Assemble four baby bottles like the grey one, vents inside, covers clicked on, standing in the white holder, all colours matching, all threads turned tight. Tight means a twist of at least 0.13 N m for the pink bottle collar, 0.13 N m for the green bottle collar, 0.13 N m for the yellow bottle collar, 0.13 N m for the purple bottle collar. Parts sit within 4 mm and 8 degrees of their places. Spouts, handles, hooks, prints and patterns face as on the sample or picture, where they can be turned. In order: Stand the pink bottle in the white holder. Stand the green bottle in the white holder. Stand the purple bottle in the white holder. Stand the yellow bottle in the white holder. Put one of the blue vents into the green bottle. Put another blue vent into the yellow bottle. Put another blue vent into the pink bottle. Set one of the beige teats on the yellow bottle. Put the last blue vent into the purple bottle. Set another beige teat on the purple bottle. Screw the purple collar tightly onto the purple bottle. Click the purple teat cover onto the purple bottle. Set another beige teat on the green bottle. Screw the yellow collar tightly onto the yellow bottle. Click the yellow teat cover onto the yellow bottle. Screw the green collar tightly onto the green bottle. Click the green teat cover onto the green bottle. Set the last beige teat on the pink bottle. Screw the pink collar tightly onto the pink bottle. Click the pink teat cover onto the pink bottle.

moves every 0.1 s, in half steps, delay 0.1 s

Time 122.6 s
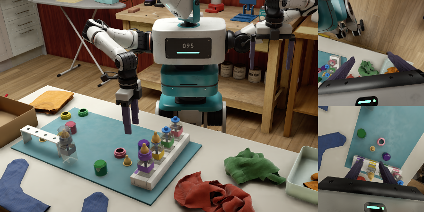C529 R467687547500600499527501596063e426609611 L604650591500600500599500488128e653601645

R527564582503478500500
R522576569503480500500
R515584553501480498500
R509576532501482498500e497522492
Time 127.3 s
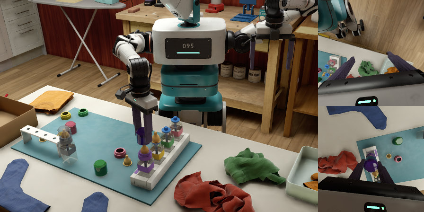C529 R477681520500600500439500579049e460622593 L604650591500600500599500488128e653601645

R498546499
R501534498
R500524500
R500516500
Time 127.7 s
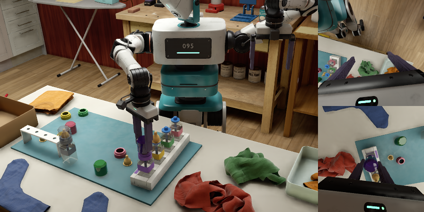C529 R477690520500600500439500579049e458625592 L604650591500600500599500488128e653601645

R500512500
R500512500
R500512500
R500516500
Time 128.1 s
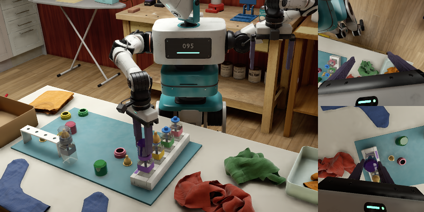C529 R477693520500600500439500579050e457627592 L604650591500600500599500488128e653601645

R500524500
R500534500
R500536500
R498532499
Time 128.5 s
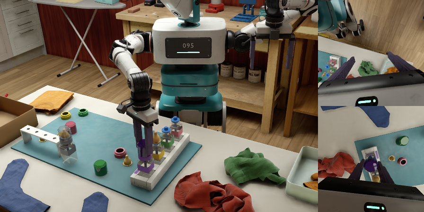C529 R477694520500600499439501579050e456627592 L604650592500600500599500488128e653601645

R498518499
R498504499
R500496500
R500490500
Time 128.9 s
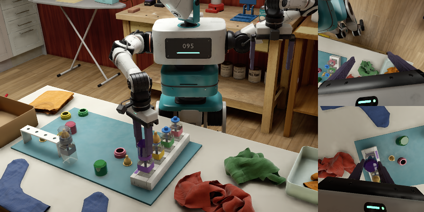C529 R477693520500600500439500579050e457627592 L604651591500600500599500488128e653601645

R500490500500500500500
hold
hold
R500506500
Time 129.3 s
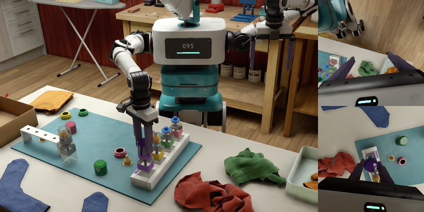C529 R477692520500600500439500579050e457626592 L604650591500600500599500488128e653601645

R500510500500500500514
hold
hold
hold
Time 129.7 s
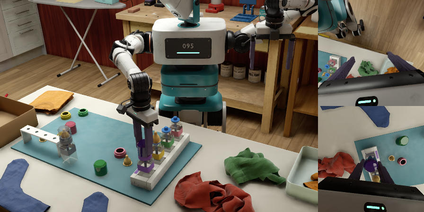C529 R477693520500600500439500579058e457627592 L604650591500600500599500488128e653601645

hold
hold
R500498500
R500478500500498500500
R500452500500496500500
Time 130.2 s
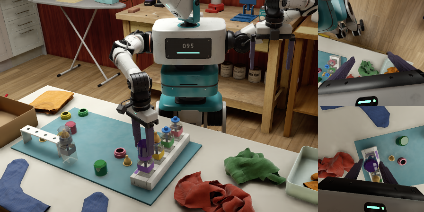C529 R477693520500600500438500579064e457627592 L604650591500600500599500488128e653601645

R496434505500496500500
R488430508500496500482
R470452519500496500500
R451482532500494500500e427464526
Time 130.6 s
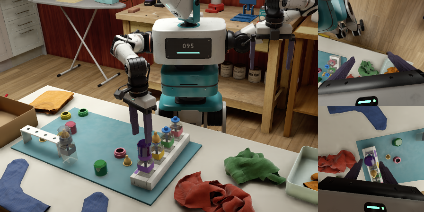C529 R475679521500600500436500577064e458622593 L604650591500600500599500488128e653601645

R429504544500494500500
R416518554501494498500
R412522558501494498500
R412524558500492500500
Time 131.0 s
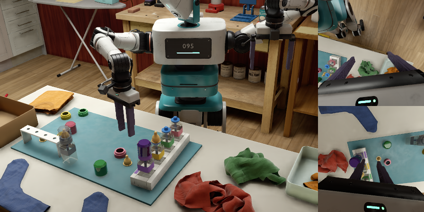C529 R459681531500600500433500574046e438615601 L604650591500600500599500488128e653601645

R413522557502492501500
R410522557503492500500
R410524557503492500500
R410524557500494500500
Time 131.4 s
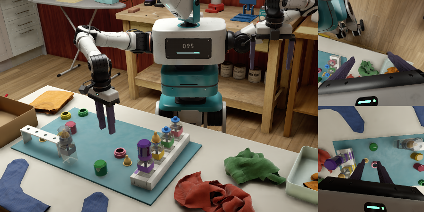C529 R440686544500600500428500570046e418616614 L604650591500600500599500488128e653601645

R413522557500494500500
R412522558502492501500e449514564
R410524557502492501500e456516562
R412522556501494498500e459522565
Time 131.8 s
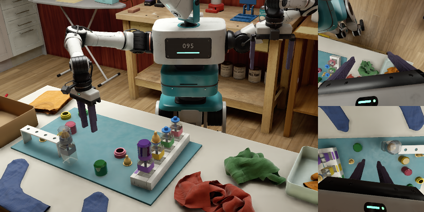C529 R420691556500600499424500566046e405620628 L604650591500600500599500488128e653601645

R412522558503494500500
R412522558502492501500
R410522557500492500500
R410522557500494500500
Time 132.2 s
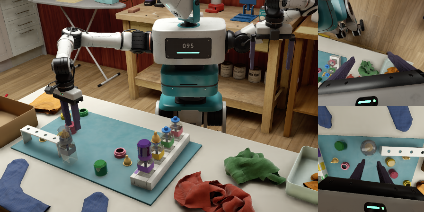C529 R401696569500600500421500561046e397626643 L604650591500600500599500488128e653601645

R410524557502494501500
R412522556502492501500
R412522556502492501500
R410522557500494503500
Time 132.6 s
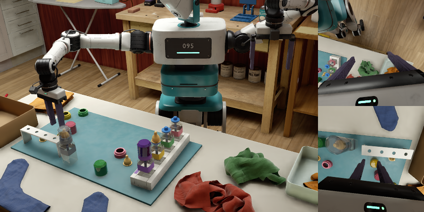C529 R381701581501600500418501557046e392632655 L604650591500600500599500488128e653601645

R413524557500494500500
R417522555500494500500
R432516544502494501500
R451512532
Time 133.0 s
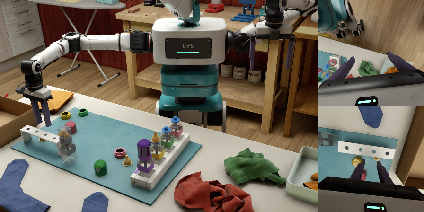C529 R362705594501600500415501553046e391637663 L604650591500600500599500488128e653601645

R474506514
R492502503499500502500
hold
hold
